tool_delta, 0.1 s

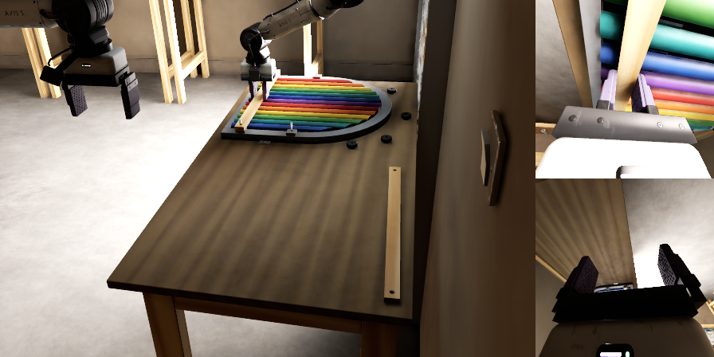R -309 371 910, 0 100 0, -97 0 24, 94. L -59 624 1576, 0 100 0, 97 0 -23, 25. Base. Camera 669, -3 50 86, 100 6 0

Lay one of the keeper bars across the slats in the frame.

R500500500 L500500500500500500475 B500500500
